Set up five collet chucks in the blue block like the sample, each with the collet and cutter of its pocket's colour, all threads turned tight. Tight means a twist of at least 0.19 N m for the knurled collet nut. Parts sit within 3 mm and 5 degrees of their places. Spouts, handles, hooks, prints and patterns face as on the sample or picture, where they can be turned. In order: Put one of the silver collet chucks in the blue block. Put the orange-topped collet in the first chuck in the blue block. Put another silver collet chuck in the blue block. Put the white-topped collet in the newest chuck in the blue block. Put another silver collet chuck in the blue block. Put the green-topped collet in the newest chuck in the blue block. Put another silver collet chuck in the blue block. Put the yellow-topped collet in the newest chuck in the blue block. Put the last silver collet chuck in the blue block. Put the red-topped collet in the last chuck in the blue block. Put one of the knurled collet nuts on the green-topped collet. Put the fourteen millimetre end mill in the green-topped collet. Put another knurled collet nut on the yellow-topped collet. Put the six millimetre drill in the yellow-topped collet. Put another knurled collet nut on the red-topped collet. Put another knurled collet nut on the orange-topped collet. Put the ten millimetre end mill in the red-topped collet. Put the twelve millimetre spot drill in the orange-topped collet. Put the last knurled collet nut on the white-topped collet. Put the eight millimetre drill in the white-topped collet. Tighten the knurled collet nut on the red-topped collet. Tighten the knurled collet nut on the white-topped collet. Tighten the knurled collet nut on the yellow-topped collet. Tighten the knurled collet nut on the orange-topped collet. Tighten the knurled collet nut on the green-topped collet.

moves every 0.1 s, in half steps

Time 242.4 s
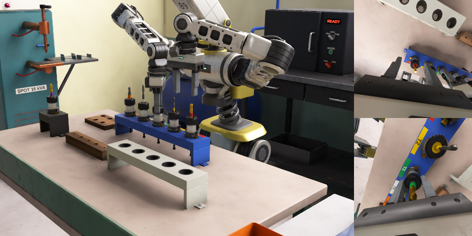C516 R482604639500600500486500401041e447522696 L507577590500600500422500562058e572544568

R500502502500552500513
hold
R500502500500502500500
R500500498500496500500
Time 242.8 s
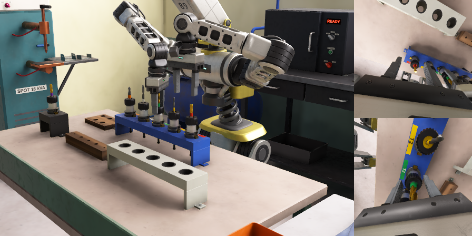C516 R482605639500600500471500404054e448521696 L507577590500600500422500562058e572544568

R500500498500482500500
R500500500500462500500
R500500500500436500500
R500500500500412500500
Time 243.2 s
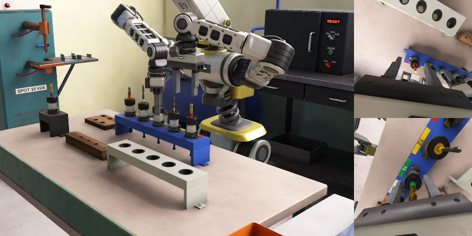C516 R482605639500600500506500400054e446523696 L507577590500600500422500562058e572544568

R500500500500400500500
R500500500500396500500
R500500500500394500500
R500500500500394500500e485526497
